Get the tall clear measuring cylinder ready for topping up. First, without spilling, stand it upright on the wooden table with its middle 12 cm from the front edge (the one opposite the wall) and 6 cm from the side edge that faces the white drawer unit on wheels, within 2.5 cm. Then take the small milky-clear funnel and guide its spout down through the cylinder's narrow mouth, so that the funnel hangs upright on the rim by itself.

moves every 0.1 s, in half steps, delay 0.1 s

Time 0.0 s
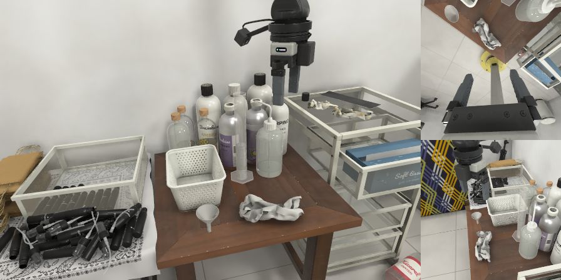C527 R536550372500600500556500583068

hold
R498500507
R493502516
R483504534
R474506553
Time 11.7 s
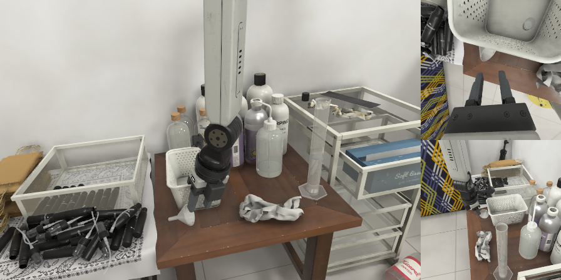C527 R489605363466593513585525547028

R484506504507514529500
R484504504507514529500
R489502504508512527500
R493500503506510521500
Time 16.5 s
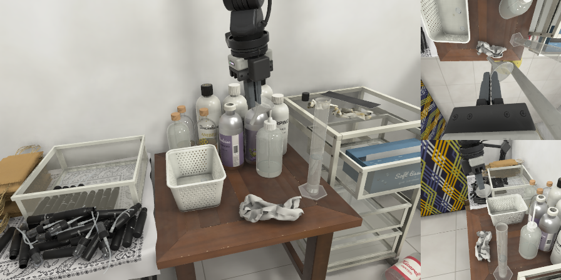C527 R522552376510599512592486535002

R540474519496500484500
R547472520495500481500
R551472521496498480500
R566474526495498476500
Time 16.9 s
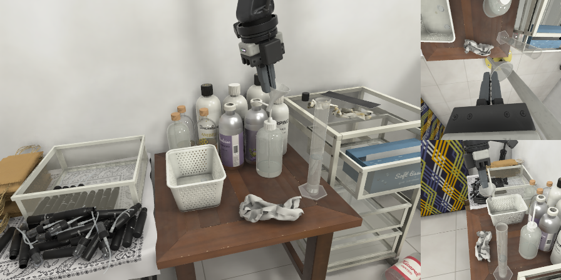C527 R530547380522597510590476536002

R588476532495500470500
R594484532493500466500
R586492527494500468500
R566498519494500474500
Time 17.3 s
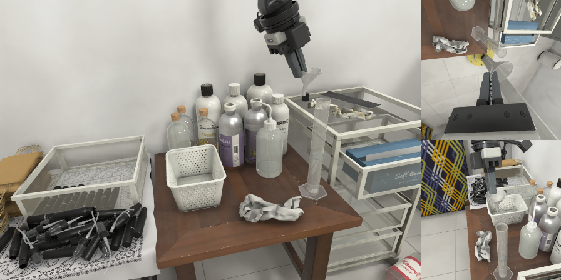C527 R548542386542590505583459538002

R542500514498500484500
R522502506499500492500
hold
hold
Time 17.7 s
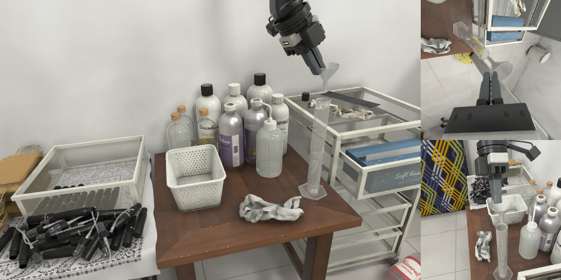C527 R556542388552586503578451539002

hold
R498510501
R500522500
R500534500
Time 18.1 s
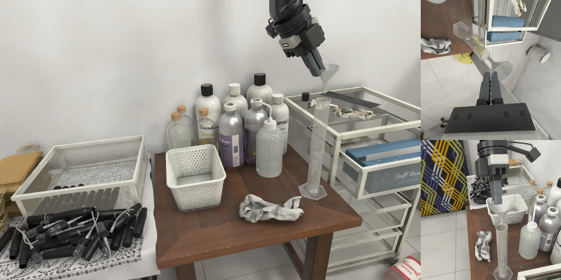C527 R556544388552586503578451539002

R500542500
R500542500
R500536500
R500526500
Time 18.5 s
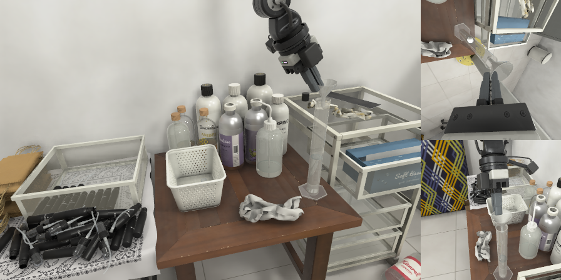C527 R556552388552586503578451539002

R500518500
R500510500
R500504500500500500528
R500500500
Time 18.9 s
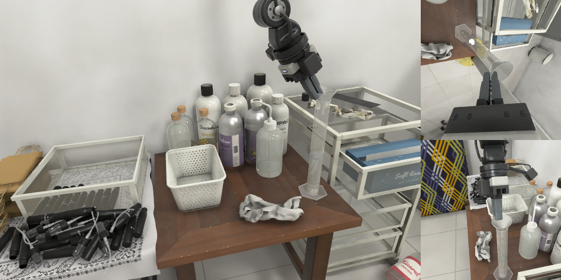C527 R556555388552586503578451538002

hold
R500500500
hold
hold
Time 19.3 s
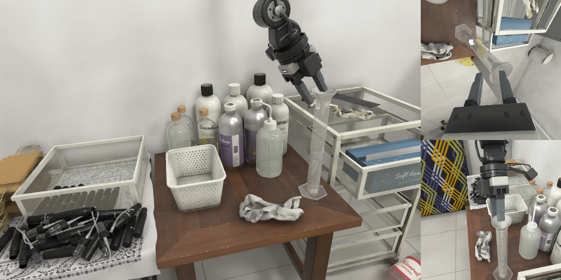C527 R556556388552586503578451538030

R496492500
R488482498
R480466497
R473456498
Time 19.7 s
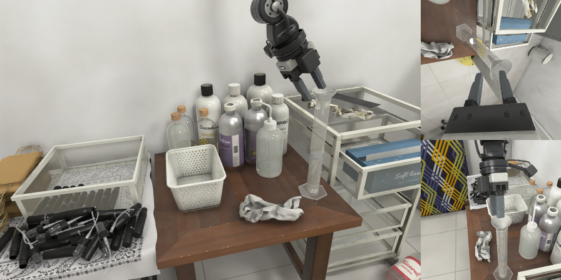C527 R555553388552586503578451539030

R470450499
R470450499
R476462499
R486476497
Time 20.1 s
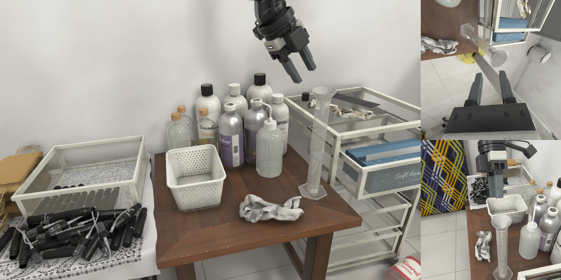C527 R548543388551586503579452538030

R495488498
R498496501
hold
hold
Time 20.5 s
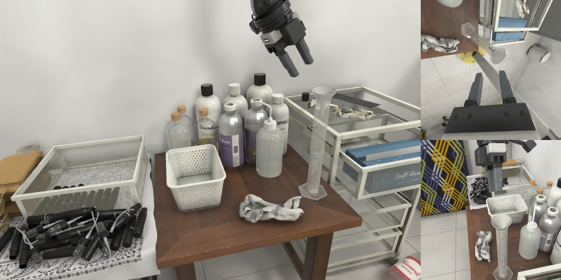C527 R547540387552586503578451539030

hold
hold
hold
hold
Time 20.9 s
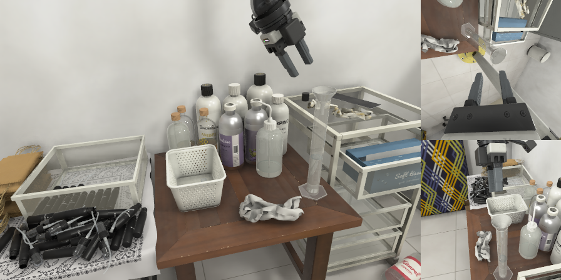C527 R547540387552586503578451539030

hold
hold
hold
hold
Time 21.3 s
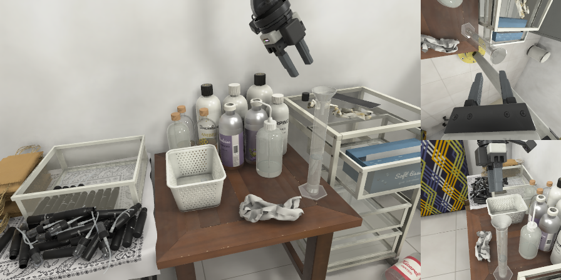C527 R547540387552586503578451539030

hold
hold
hold
hold
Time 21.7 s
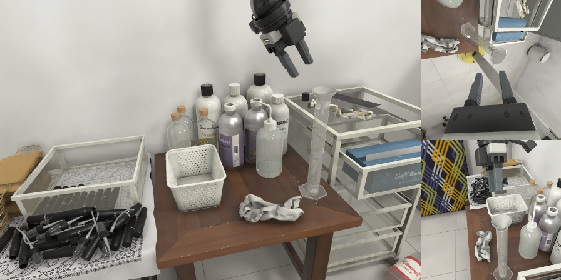C527 R547540387552586503578451539030

done
